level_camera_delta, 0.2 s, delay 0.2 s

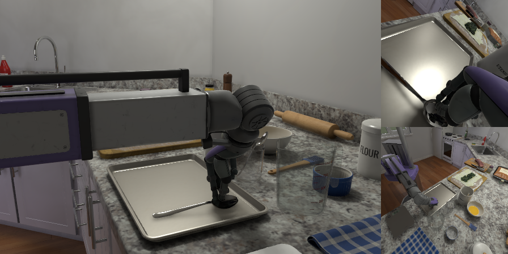R 64 340 697, 6 100 -7, -40 9 91, 0, tips 15 38 121, 24 51 120, 6 49 122, -9 31 76, -17 31 67. Camera 366, 0 26 97, 100 0 0

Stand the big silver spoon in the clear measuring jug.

R501477500501500497500t502514494i498494498m499493496r500498494l502498494
